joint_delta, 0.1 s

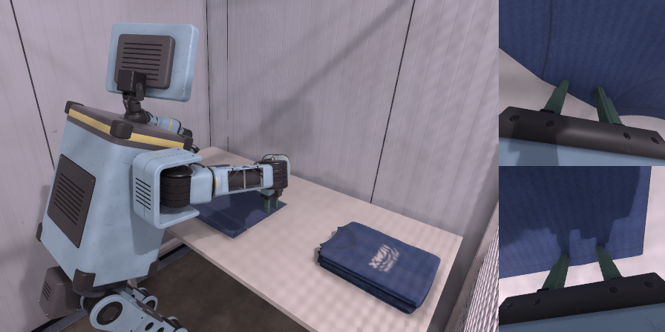R joints 107 20 -107 62 93 -71 -48, 607 -166 815, 0 -1 -100, 100 2 0, 48. L joints -65 142 46 49 123 -60 -89, 605 458 814, 0 0 -100, -100 0 0, 46. Torso joints 436. Base. Camera -365 -880 1560, 69 60 -41, 67 -74 2

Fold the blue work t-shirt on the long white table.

R497497500493500501496500 L494502501495501501498500 B500500500
